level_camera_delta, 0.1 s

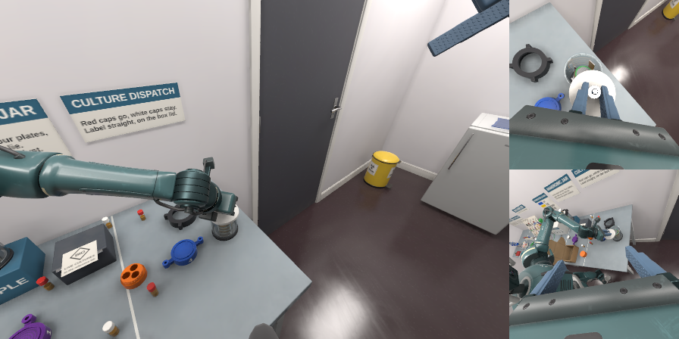R 219 -15 253, -76 62 21, 48 32 82, 110. L -90 398 388, 12 81 57, 97 1 -23, 21. Base. Head 2 34. Camera 565, 0 56 83, 100 0 0

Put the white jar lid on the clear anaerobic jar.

R500500500 L495502516500500500494 B500500500
